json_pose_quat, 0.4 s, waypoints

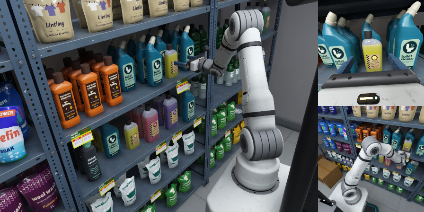R 602 -398 469, 99 -14 0, -14 -99 0, 104. Base. Camera -80 721 921, 54 -69 -49, -81 -58 -6
{"arm": {"position": [0.602, -0.398, 0.469], "rotation": [0.048, 0.707, -0.050, 0.704], "gripper": 0.104}, "base": [0.000, 0.000, 0.000]}

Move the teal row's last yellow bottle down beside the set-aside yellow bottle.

{"arm": {"position": [0.608, -0.406, 0.469], "rotation": [0.051, 0.706, -0.047, 0.705]}, "base": [0.000, 0.000, 0.001]}
